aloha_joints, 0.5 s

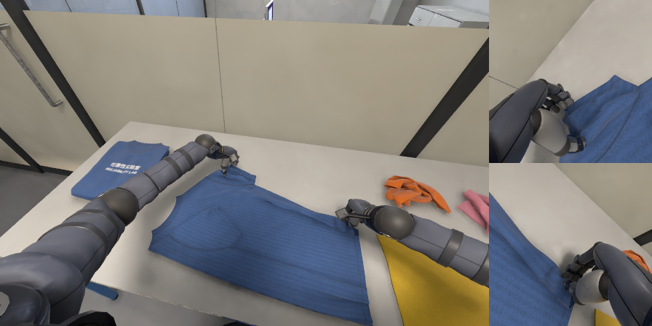R joints 55 58 -83 110 -151 56 -111, 520 -250 853, 0 0 -100, 100 1 0, 0, tips 15 45 121, 21 58 126, 4 56 125, -12 51 122, -28 53 109. L joints 50 27 -51 63 48 -51 6, 691 201 841, 0 0 -100, -94 33 0, 57, tips 14 -11 125, 21 -83 125, 4 -83 125, -13 -83 121, -27 -85 109. Torso joints 743. Base. Head 12 45. Camera 130 17 1457, 69 15 -71, 21 -98 0
[0.875, 0.472, -0.891, 1.091, 0.840, -0.894, 0.100, 0.59, 0.014, -0.011, 0.125, 0.021, -0.083, 0.125, 0.004, -0.083, 0.125, -0.013, -0.083, 0.121, -0.027, -0.085, 0.109, 0.958, 1.021, -1.448, 1.924, -2.637, 0.985, -1.942, 0.00, 0.015, 0.045, 0.121, 0.021, 0.058, 0.126, 0.004, 0.056, 0.125, -0.012, 0.051, 0.122, -0.028, 0.053, 0.109, 0.743, 0.000, 0.000, 0.000, 0.210, 0.784]

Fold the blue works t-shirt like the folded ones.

[0.865, 0.449, -0.893, 1.040, 0.837, -0.855, 0.078, 0.60, 0.015, -0.011, 0.125, 0.021, -0.083, 0.125, 0.004, -0.083, 0.125, -0.013, -0.083, 0.121, -0.028, -0.085, 0.109, 0.961, 1.009, -1.448, 1.913, -2.635, 0.988, -1.945, 0.00, 0.019, 0.068, 0.109, 0.020, 0.039, 0.118, 0.004, 0.048, 0.121, -0.012, 0.052, 0.122, -0.028, 0.053, 0.109, 0.743, 0.000, 0.000, 0.000, 0.211, 0.784]
